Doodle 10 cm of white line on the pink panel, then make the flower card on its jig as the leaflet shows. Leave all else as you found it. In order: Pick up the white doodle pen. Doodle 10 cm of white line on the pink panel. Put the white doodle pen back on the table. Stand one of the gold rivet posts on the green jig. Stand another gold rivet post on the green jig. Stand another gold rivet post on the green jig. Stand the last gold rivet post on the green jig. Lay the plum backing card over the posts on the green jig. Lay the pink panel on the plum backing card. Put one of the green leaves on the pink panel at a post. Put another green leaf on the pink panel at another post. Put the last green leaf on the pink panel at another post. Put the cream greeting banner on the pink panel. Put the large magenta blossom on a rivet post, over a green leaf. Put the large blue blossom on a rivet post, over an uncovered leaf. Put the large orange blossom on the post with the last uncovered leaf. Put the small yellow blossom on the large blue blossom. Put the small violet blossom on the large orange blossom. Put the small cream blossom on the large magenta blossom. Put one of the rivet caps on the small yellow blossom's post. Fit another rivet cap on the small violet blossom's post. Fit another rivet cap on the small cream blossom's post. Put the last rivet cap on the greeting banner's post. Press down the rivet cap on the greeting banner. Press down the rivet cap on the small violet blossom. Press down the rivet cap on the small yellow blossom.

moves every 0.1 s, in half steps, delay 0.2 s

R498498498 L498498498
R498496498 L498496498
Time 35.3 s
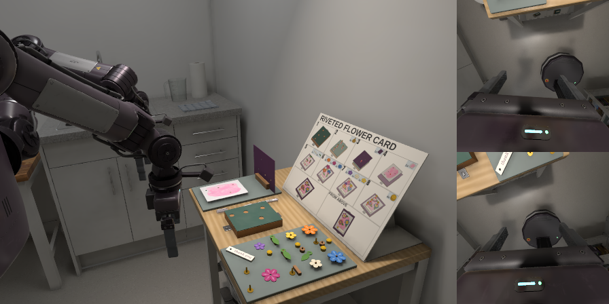C522 R465610397500600500512500401110e430502334 L431603473500600500512500401110e359512481

R498490498e501494504 L498490498e504492501
R498482498e501484504 L497480497e504482501
R498472498e503476505 L497472497e504472501
R497466497e503468503 L498464498e504466501
R497458497e502462502 L498456498e504460501
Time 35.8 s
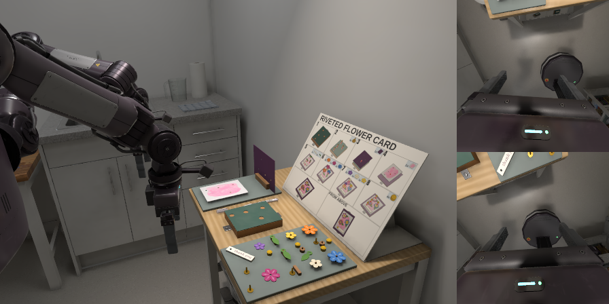C522 R465607397500600500512500401110e430500335 L431600473500600500512500401110e359510481

R498450498e500458502 L498450498e502458498
R498450498e498460502 L498450498e502458498
R498456498e500462502 L497456497e504460501
R498458498e501462504 L497458497e504460501
R498458498e501462504 L498458498e504460501
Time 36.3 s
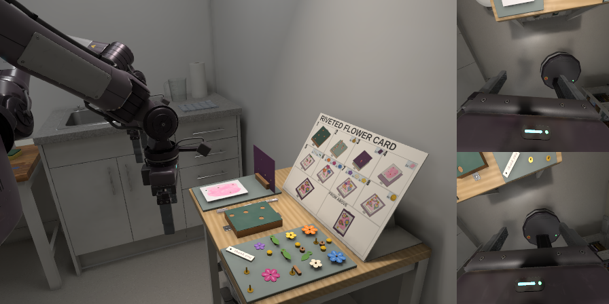C522 R465595397500600500512500401110e429489334 L431587473500600500512500401110e359499480

R498460498e501464504 L498460498e506460501
R497460497e503464503 L498460498e504460501
R497458497e502462502 L497456497e504460501
R498460498e501462504 L497458497e504460501
R498458498e501462504 L498458498e504460501
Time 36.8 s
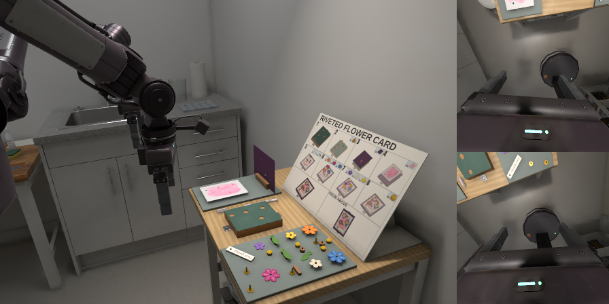C522 R465583397500600500512500401110e429477334 L431576473500600500512500401110e359487480

R498460498e501464504 L498460500e506460501
R498460498e503464505 L498460498e506462501
R498460498e502464502 L497458497e504460501
R498460498e502464502 L497458497e504460501
R497458497e502464502 L498458498e504460501
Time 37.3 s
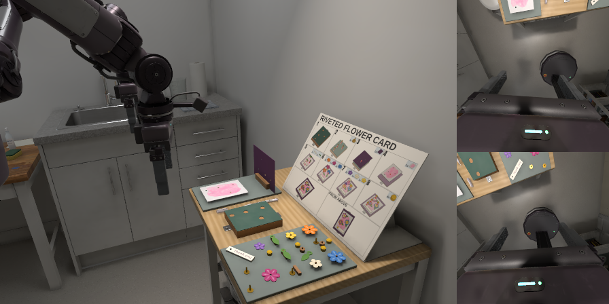C522 R465572397500600500512500401110e429466334 L431565473500600500512500401110e359476480

R497460497e501464504 L498460498e506462501
R498460498e501464504 L497460497e506462501
R498460498e501464504 L497460497e504462501
R497460497e501464504 L498460498e506462501
R497462495e503464505 L498462498e506462501
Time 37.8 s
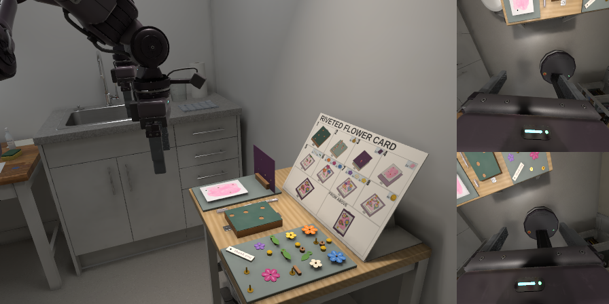C522 R465561397500600500512500401110e429455334 L431554473500600500512500401110e358465480

R498460498e503464505 L497460497e506460501
R498458498e503464505 L497458497e504460501
R497458497e501462504 L498456498e504460501
R497458497e501462504 L498458498e506460501
R498462498e503464505 L497462497e506460501
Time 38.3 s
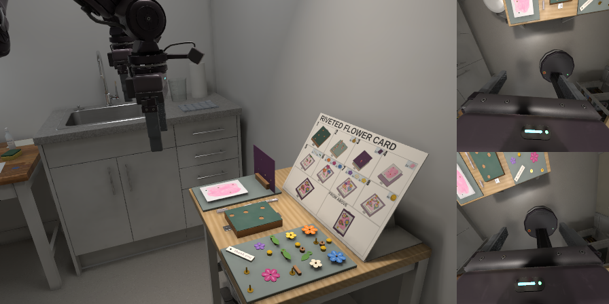C522 R465550397500600500512500401110e429444334 L431543473500600500512500401110e358454480

R498472498e506468508 L497470497e507464504
R499480496e505478507 L497480497e507474504
R498488498e503490505 L498488498e505488503
hold
hold
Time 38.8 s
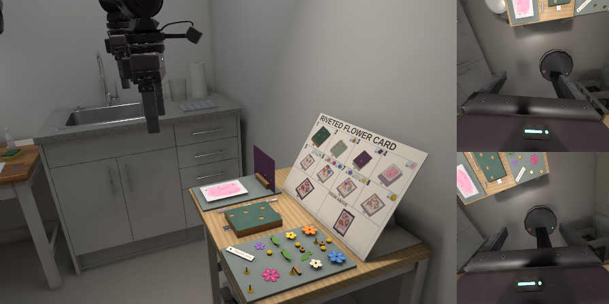C522 R465542397500600500512500401110e430434335 L431535473500600500512500401110e359444481

hold
R497496495
hold
hold
Re517514496
Re529522488
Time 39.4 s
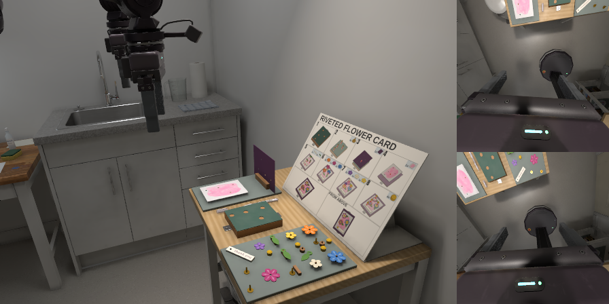C522 R465542397500600500512500401110e430434334 L431535473500600500512500401110e359444481

Re527522490
hold
hold
hold
hold
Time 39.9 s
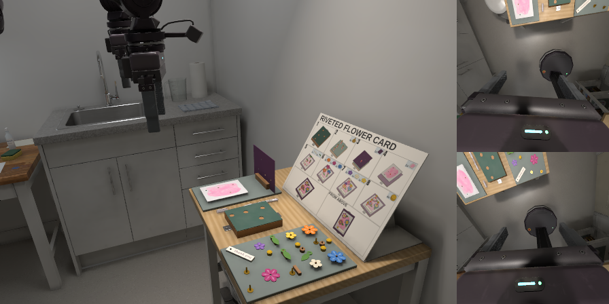C522 R465542397500600500512500401110e434437332 L431535473500600500512500401110e359444481

B502501503
B508503508
B515506516
B522508523
B528511530
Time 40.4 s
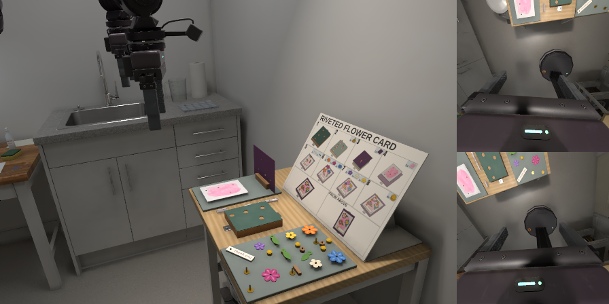C522 R466541399500600500513500401110e436437333 L430534475500600500513500401110e359444481

B534513536
B538515541
B541517545
B544519548
B546520551
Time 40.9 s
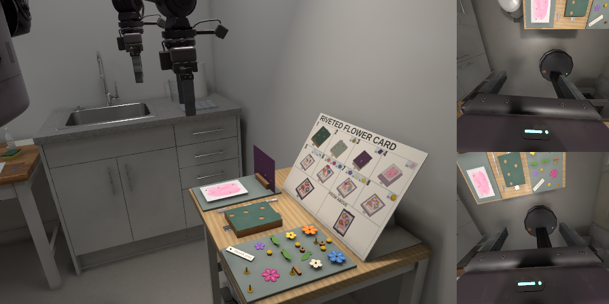C522 R478542424500600500527500404110e455437352 L432535494500600500527500404110e360444489

B547520552
B547519551
L499498496 B546519550
B544518548
B540516544
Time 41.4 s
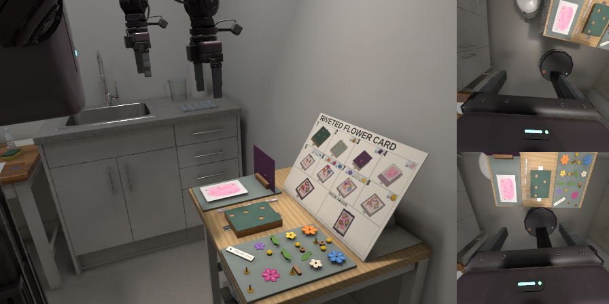C522 R487542461500600500545500411110e478437386 L429535521500600499545500411110e358444502

B536515539
B532513534
B526510529
B520507522
B513505514
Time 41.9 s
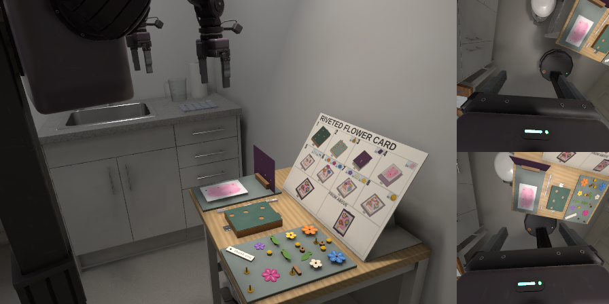C522 R489542491500600499558500419110e493437417 L422535541500600499558500419110e355444512

B506503506
hold
hold
hold
hold
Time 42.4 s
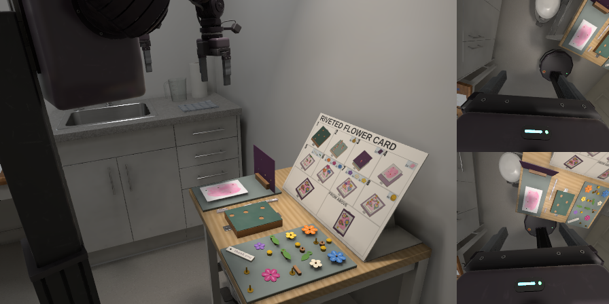C522 R489542498500600500561500421110e496437426 L420535545500600500561500421110e354444515

hold
hold
R497500497 L499498496
R489502495502502502500
R482506496503502505500
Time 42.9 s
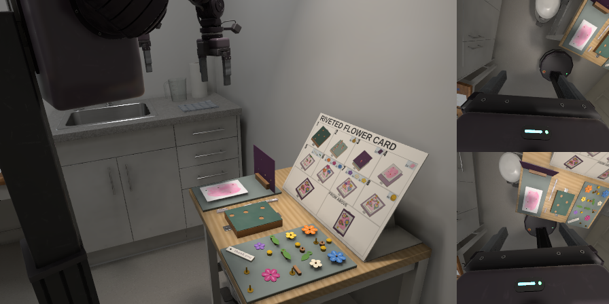C522 R489542498500600500561500421110e496437426 L420535546500600499561500421110e355444515

R478510499505504507500
R470514503504506511500
R464516506505506513500
R457518509507508514500e527530508
R449518507506512518500e533536508
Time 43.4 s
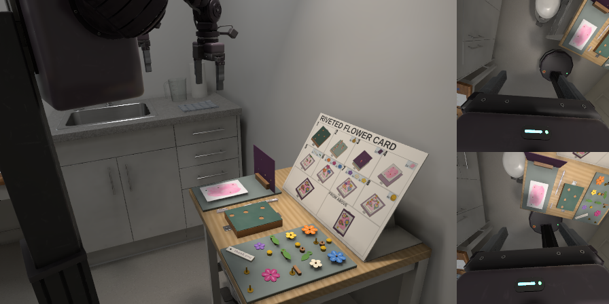C522 R483545499493600502558506419110e499439427 L420535545500600500561500421110e354444515

R443516507506514520500e533538508
R438512510507516522500e536544506
R434510511508518527500e538548505
R431506513508520528500e538554503
R430498517507524532500e539560501
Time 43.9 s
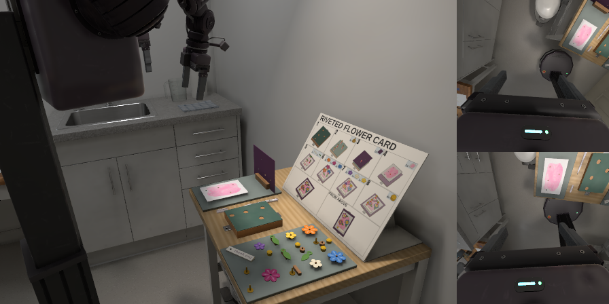C522 R467550503475596511544521413110e508449428 L420535545500600500561500421110e354444515

R432492519506528534500e540564497
R436484520506532536500e541570493
R442478522506536538500e540574489
R449470525503540542500e536580486
R461464528500542545500e533590483
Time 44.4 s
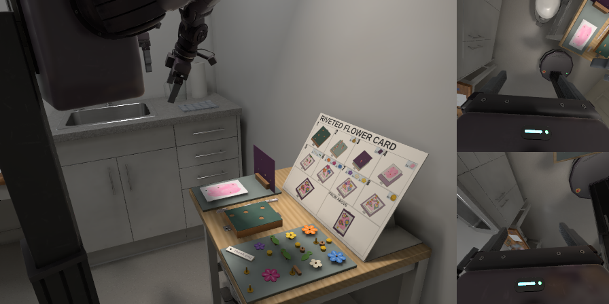C522 R449548509451583527510536407110e519465427 L420535545500600500561500421110e354444515

R474462531498546547500e525592479
R490460533498550547500e523590472
R507460532495552548500e518592467
R525464532490554551500e510596463
R542474530488556553500e503596460
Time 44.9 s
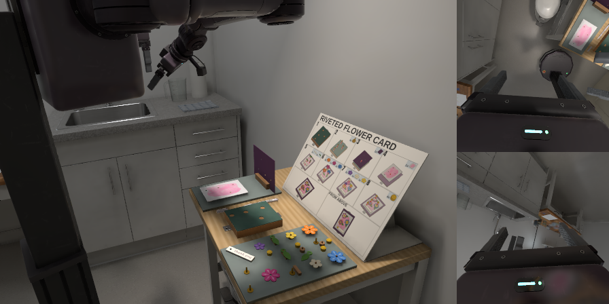C522 R442538519438558552454527415110e527489421 L420535545500600500561500421110e354444515

R555484529486560552500e496596456
R566498525483566549500e487592458
R571514520479570548500e478590460
R571530514477574548500e467588466
R569544504475576546500e459580472
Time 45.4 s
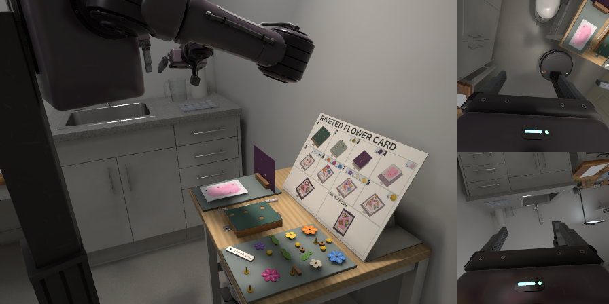C522 R457534527454540579411482457110e528515409 L420535545500600500561500421110e354444515

R569552493474576543500e456572478
R576562483473578545500e452568477
R588576467472586551500e447566471
R602592448472598559500e443564464
R611604429475606564500e442558456
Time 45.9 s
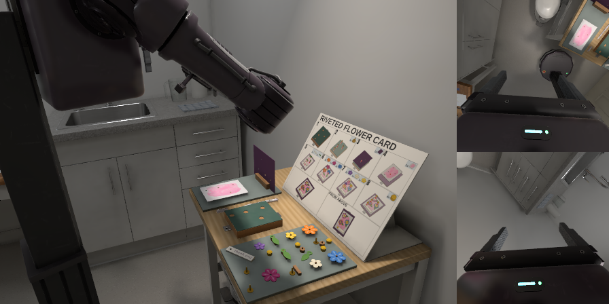C522 R478549526499550586427440534110e517537400 L420535545500600500561500421110e354444515

R612610415480608567500e443550454
R603604409487608567500e444542458
R588592409492606560500e446534469
R573580416496600554500e448526478
R561570422499594549500e452522487
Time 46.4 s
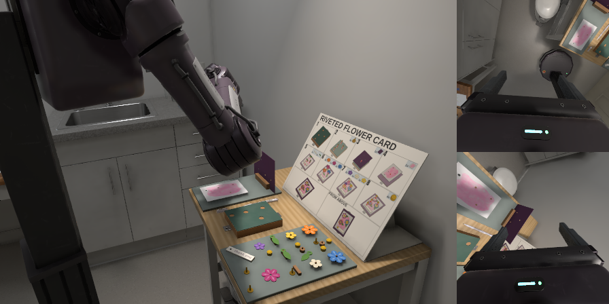C522 R507578505532577555533436570110e500553387 L420535545500600500561500421110e354444515

R550562427500588543500e455518492
R539558429501584539500e454516494
R531556429502580535500e456512496
R524554430501576533500e460510497
R516550432497570530500e463508502
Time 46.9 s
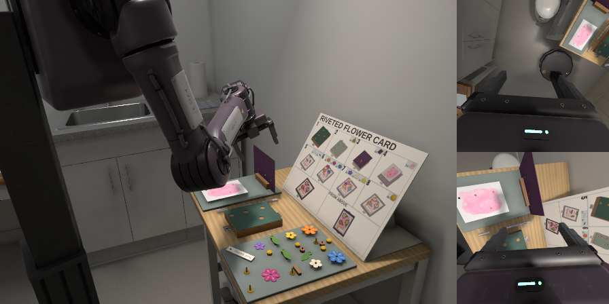C522 R522597483530592527594467509110e486559382 L420535545500600500561500421110e354444515

R508548436496566526500
R504546439497562524500
R499540442497556522500
R494536447496550518500
R492534453494544515500
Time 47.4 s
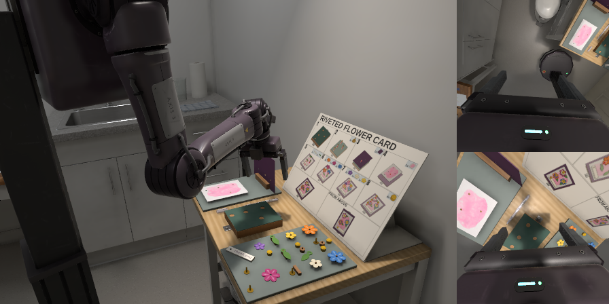C522 R525611466515598510585492448110e474562381 L420535545500600500561500421110e354444515

R491528459495538513500
R492524465495532511500
R493520470496526509500
R491514475496520507500
R494508482497514505500
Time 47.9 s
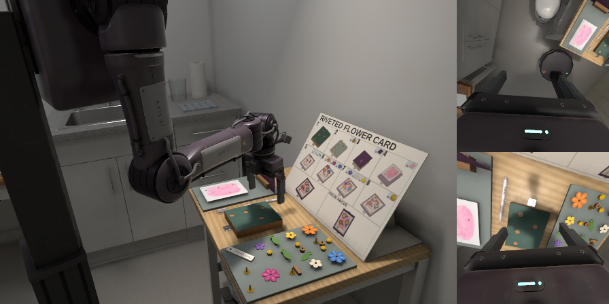C522 R522620454503600502560499420110e467562381 L420535545500600500561500421110e355444515

R496506489499508504500
hold
hold
hold
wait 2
R499498496
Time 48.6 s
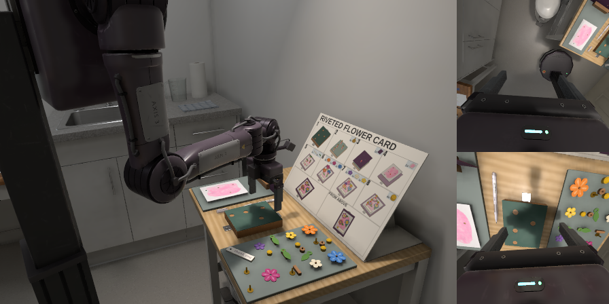C522 R521622452500600500552500415110e464562381 L420535545500600500561500421110e355444515

R499496494
hold
hold
R500500498
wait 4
Re508500508
hold
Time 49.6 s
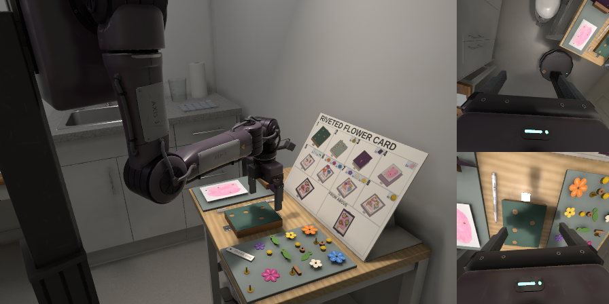C522 R521622451500600500552500415110e464562381 L420535545500600500561500421110e355444515

Re513500513
hold
Re515500514
R498500498500500500500e519500517
Re519498517
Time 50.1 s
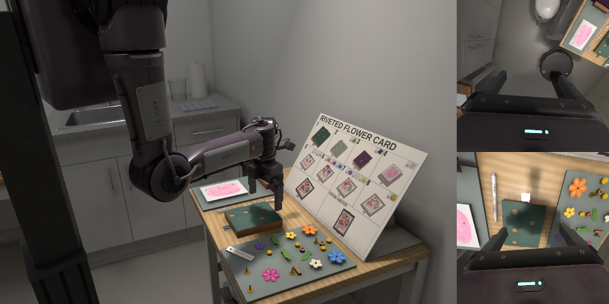C522 R521622451500600500553500415110e466562382 L420535545500600500561500421110e355444515

Re519498517
R498498500500500500460e521496517 L501500496500500500460
R493500511500504500460e519496515 L507514497497502495460
R488504524500508502460 L516532500492502488460
R484506535500510500460 L526556502488504481460
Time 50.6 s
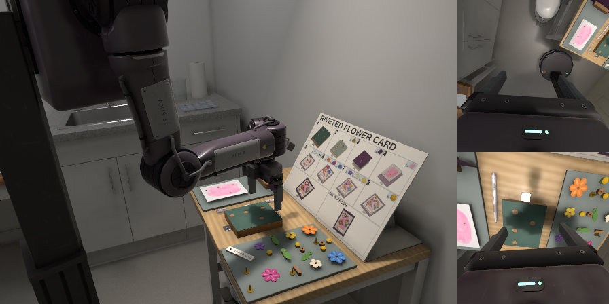C522 R521622452501600500553500415110e471562386 L420535545500600499561500421110e355444515

R481506539500512500460 L536576504483506476460
R481506539502512500460 L540586503482506471467
R480508541502512500460 L543590502482506469500
R481506537500512500460 L545588500482506471500e504578538
R479506536500512502471 L546588496484506472500e506586534
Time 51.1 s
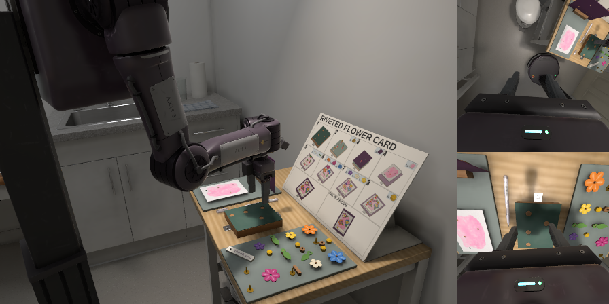C522 R517623461500600500544500410059e475561389 L428552547518597486556478420049e353458524

R481508539499512504500 L547586490490508473500e502608527
R479510536499512506500 L549584483497508477500
R481512529497510514500 L547582472506508483500
R483516521496508519500 L548578460513510487500
R490522510493506523500 L550572450518512492500
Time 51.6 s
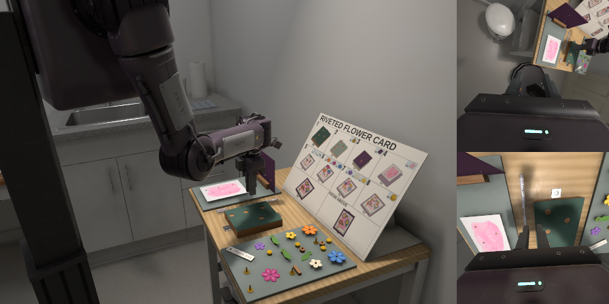C522 R512626473497600498533499405016e478559396 L442577545540587471541455421045e353485531

R496526501493502523500 L551568446524510495500
R502528498496500516500 L552566442530510497500
R506528499499500506500 L548564441531510499500
R504518499500500502500 L548562441529510498500
L548560443529510498500
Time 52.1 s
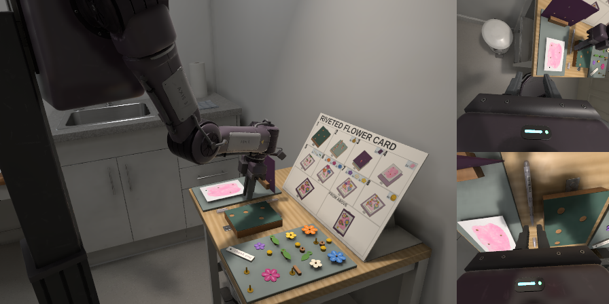C522 R509633476478597493529500404016e481555408 L456599532545588483529468410045e356513528

L546560445529510498500
L543558448527508498500
R501498496 L534546459521506499500
L523530470515504499500
L511514486508502500500
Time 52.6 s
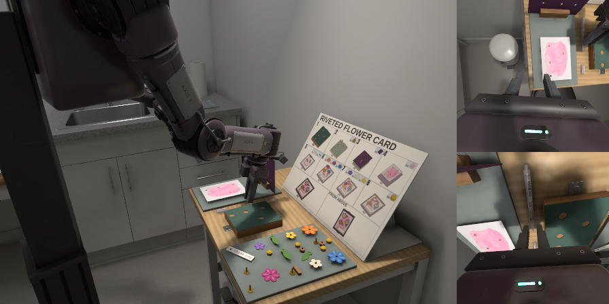C522 R510636477477597493529500404016e483554409 L469616517545589503519493402045e364533520

hold
L498498498
hold
hold
hold
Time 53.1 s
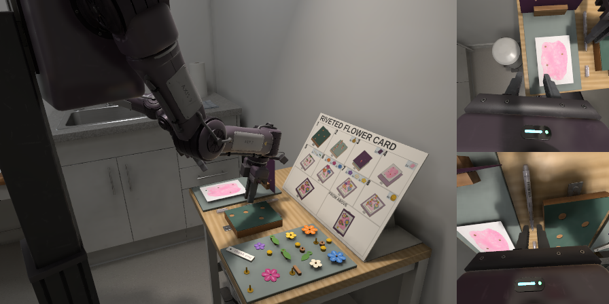C522 R510636477477597493529500404016e483554409 L473620513546589508517500401045e366537517

hold
L499498496
L499498496500500498500
hold
hold
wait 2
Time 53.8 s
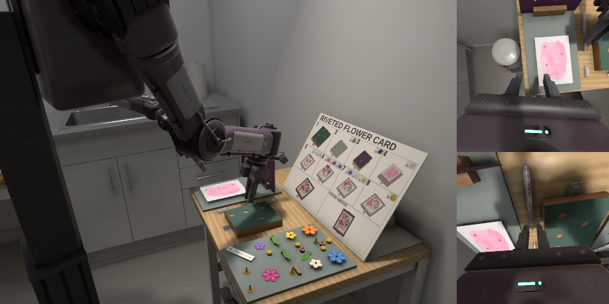C522 R510636477477597493529500404016e483554409 L472620513546588508517500401045e365537517

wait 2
R502510500
R506522501
R510524500
R510520500
R504510499
hold
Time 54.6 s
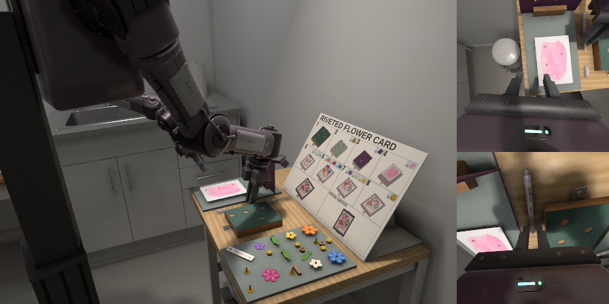C522 R511640477477597493529500404016e486553410 L472620513546588508517500401045e365537517

R498498498
R498498498500502500484
hold
L500498498
hold
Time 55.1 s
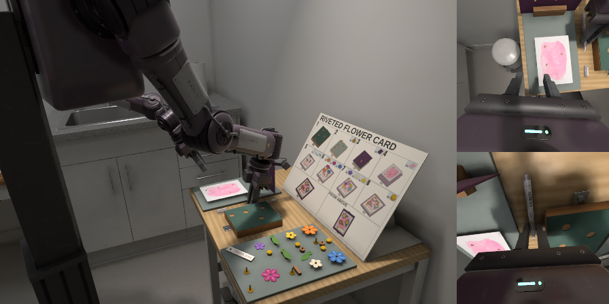C522 R512641477477597493528500404016e487552411 L472620513546588508517500401045e365537517

hold
hold
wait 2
R493480496
R487462495502498498500
R482456498511488496500
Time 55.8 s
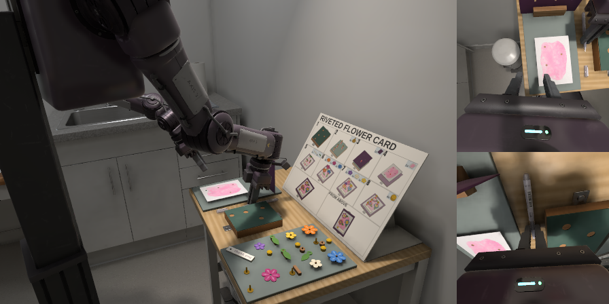C522 R512641477477597493528499404008e487552411 L472620513546588508517500401045e365537517

R481458504518478494500e477516474
R482470508521474490500e489512475
R487482511521474490500
R489488512523474491500
R489488514523472491500
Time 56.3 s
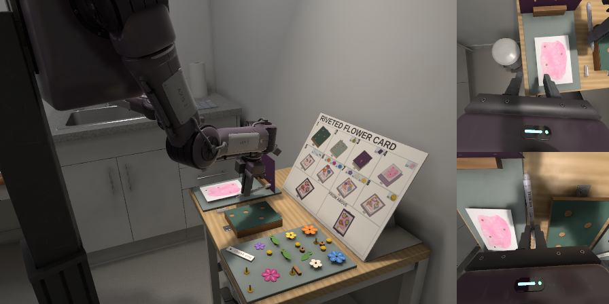C522 R507631479484599503543510411008e480557404 L472620513546588508517500401045e365537517

R487488513523472491500
R487486513523472491500
R487488513523474491500
R488488516525474491500
R486490515525472491500
